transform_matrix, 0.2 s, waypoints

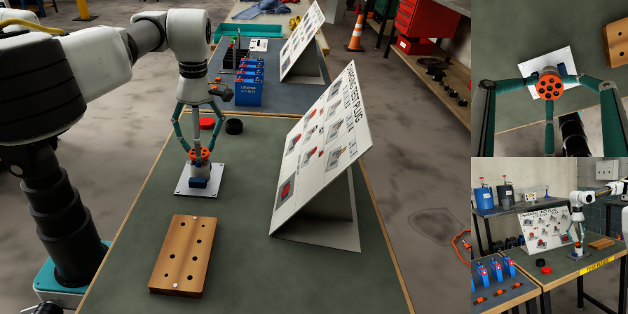R 477 -21 93, -1 0 -100, -77 -64 0, 46, tips 0 -28 199, 25 15 199, -26 16 199. Base. Camera 626 -654 545, -7 80 -59, 100 9 0
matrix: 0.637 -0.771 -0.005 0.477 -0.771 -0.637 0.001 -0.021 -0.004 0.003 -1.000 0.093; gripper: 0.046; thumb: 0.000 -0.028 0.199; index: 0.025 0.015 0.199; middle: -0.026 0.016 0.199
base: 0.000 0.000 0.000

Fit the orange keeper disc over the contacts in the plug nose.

matrix: 0.632 -0.775 -0.005 0.477 -0.775 -0.632 0.001 -0.021 -0.004 0.003 -1.000 0.081; gripper: 0.031; thumb: 0.000 -0.016 0.196; index: 0.008 0.004 0.194; middle: -0.009 0.005 0.194
base: 0.000 -0.001 0.000
